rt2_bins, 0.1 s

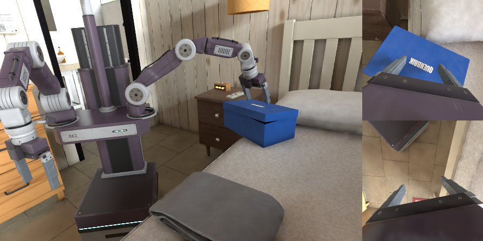R 481 -94 639, 0 0 -100, 44 90 0, 110. L 55 765 692, -23 37 -90, 85 53 0, 100. Camera 1081 320 1025, -93 5 -37, 9 99 -8

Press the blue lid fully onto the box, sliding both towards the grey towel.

0 128 128 128 128 128 128 0 128 128 124 128 128 128 24
